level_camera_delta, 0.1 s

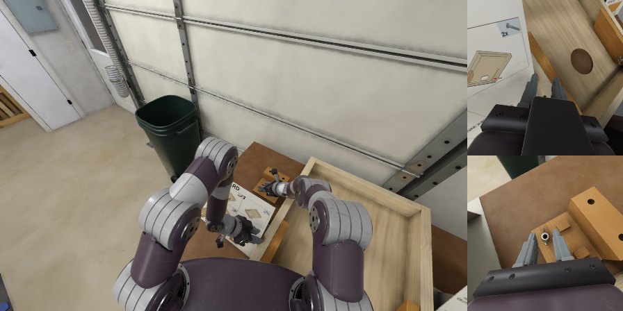R 175 849 557, -37 73 58, 84 0 54, 32. L 96 742 248, 72 70 -1, 18 -20 -96, 31. Base. Camera 926, 0 73 69, 100 0 0

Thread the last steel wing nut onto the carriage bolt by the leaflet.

R499502501500500500500 L500500500 B500500500
